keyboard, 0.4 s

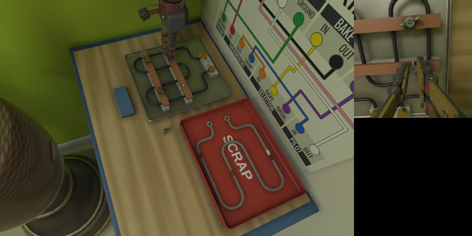R 13 580 543, 0 100 0, -34 0 94, 13. Camera 651, 6 89 44, 100 -7 0

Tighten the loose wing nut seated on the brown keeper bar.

> e42 x5
